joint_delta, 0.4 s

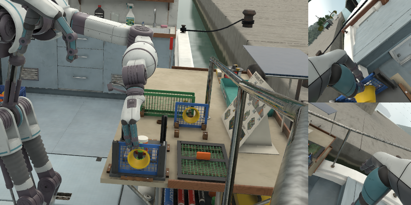R joints 15 86 37 95 86 -94 2, 502 -690 1417, 0 0 -100, 100 0 0, 119, tips 21 -14 152, 30 130 154, 6 130 155. L joints 93 4 -95 84 71 -45 6, 640 -335 1023, 15 0 -99, -21 98 -3, 0, tips 22 -47 153, 30 -67 155, 6 -68 155. Torso joints 550. Base. Camera 1020 -1632 1659, -22 92 -33, 97 25 6

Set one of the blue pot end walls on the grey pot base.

L497500499499497502499499t502481493i499516493m501508496 B500500500
